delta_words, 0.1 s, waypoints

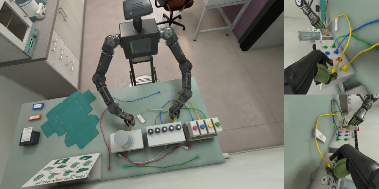R -175 1103 231, 7 76 -65, 99 1 12, 14, tips 15 27 124, 15 67 125, 6 44 74, -10 40 65, -21 40 59. L 187 1058 274, 16 72 -68, 98 -2 20, 13, tips 15 -27 125, 15 -67 125, 7 -43 74, -10 -40 66, -21 -40 59. Base. Camera 1175, -7 91 42, 100 7 0

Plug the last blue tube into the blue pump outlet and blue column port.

R left 19 up 16 away 32 cw 17 open 1t500500500i501499500m500500500r500500500l500499501 L left 6 up 15 away 20 ccw 13 open 1t500501500i499500500m500499501r500500500l500501501 B501500500
